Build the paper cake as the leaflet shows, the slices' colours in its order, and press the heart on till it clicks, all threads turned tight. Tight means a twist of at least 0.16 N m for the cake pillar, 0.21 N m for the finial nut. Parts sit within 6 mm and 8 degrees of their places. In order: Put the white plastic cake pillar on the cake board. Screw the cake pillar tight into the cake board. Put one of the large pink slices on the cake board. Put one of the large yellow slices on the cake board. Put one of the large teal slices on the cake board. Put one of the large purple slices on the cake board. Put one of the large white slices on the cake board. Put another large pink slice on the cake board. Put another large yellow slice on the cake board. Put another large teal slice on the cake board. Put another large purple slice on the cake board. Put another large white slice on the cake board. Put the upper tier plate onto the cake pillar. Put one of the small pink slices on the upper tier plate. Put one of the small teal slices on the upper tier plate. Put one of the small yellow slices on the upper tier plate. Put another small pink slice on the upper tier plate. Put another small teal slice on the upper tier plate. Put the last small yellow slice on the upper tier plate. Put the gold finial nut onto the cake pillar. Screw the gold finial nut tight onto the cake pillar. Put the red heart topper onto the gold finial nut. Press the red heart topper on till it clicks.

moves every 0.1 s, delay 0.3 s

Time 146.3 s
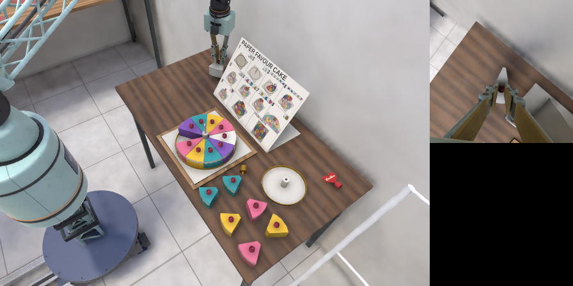C554 R505716537501600501589499454018e442546476

R466492448498517502500
R467492448498517502500
R471492447498516503500
R473492446498516503500
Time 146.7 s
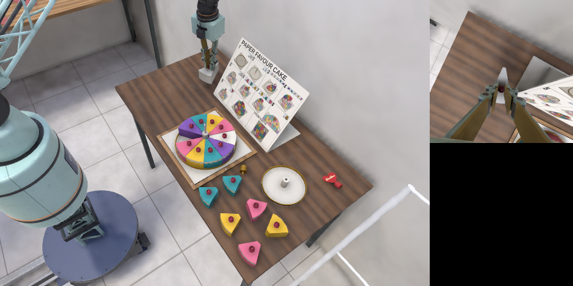C554 R491711516502600502576499434018e436530466

R477492445498517503500
R480492443498517502500
R484493442498517502500
R487493441498517502500
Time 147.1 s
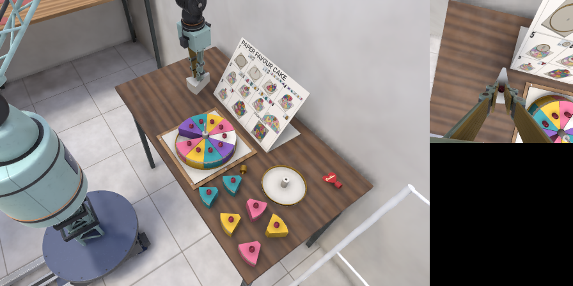C554 R479708493502600502558501418018e433518454

R491493440498517502500
R494492439498517502500
R495492438497517502500
R495493439497516501500
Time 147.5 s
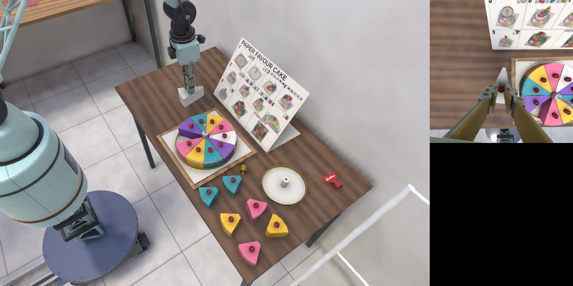C554 R473704469502600502535502406018e433510439

R495497444498515501500
R495500450498514501500
R496504460498511501500
R498505471497508501500
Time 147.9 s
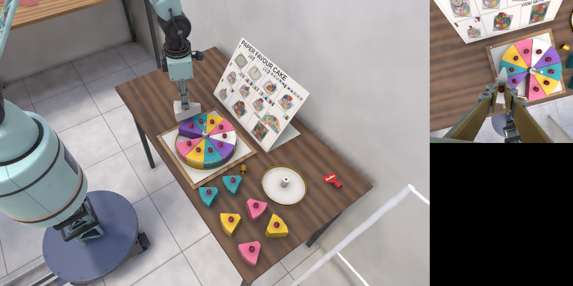C554 R470701443501600502512502401018e434505423

R499506483
R500506492498502500500
R501505498
hold
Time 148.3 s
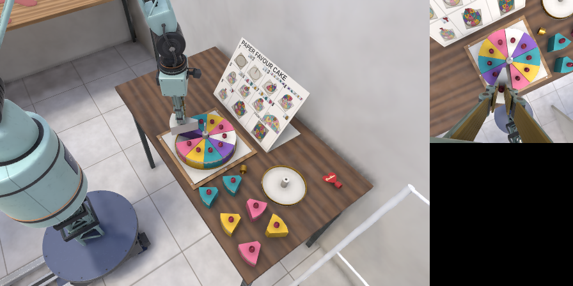C554 R469702428500600501497501400018e437505415

R501500500
hold
hold
hold
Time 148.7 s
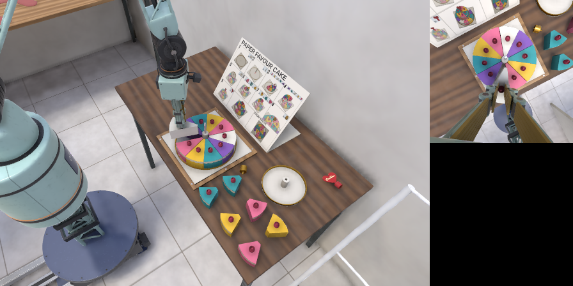C554 R469704426500600500496500400018e438506416

R501504500500499500500
R502509500500498501500
R504517500500497501500
R505521500500496501500
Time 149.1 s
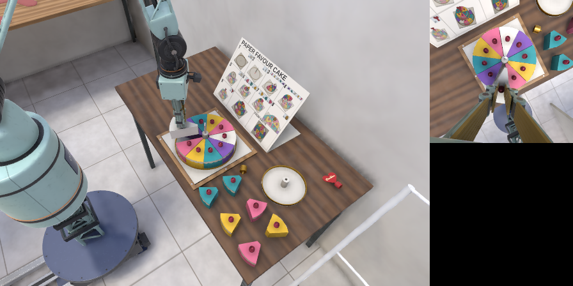C554 R469704426501600500496500400018e439506416

R506523500500496500500
R506522499
R505519499
R504515500
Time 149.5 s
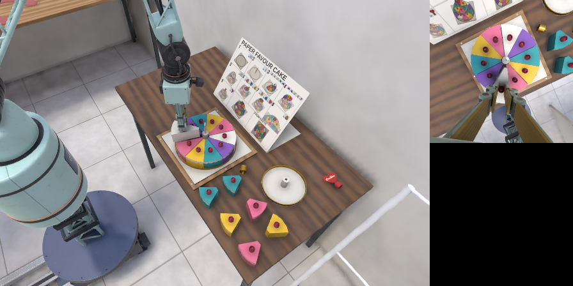C554 R471712426499600500501500400018e446513418

R501511500
R500509500
R500507500
R500505500500500500511
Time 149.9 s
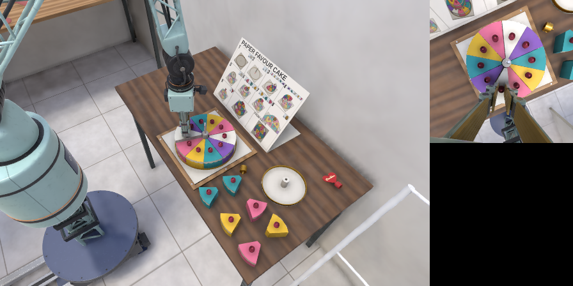C554 R472719426499600500502500400018e452519419

hold
hold
hold
hold
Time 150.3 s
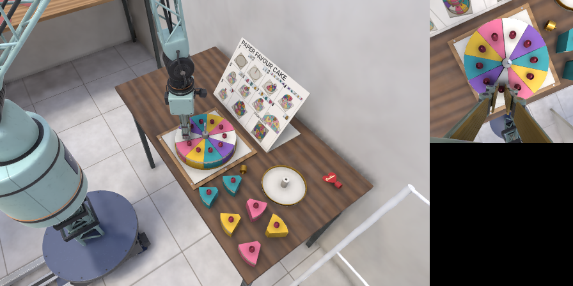C554 R472722426499600500502500400019e454521420

hold
R501492500
R503483500
R512475500
R524474501500500500517
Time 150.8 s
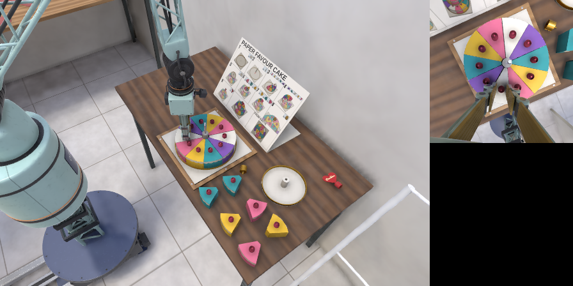C554 R472722426499600500502500400029e453520419

R540483499
R552494497
R559503492
R560505487
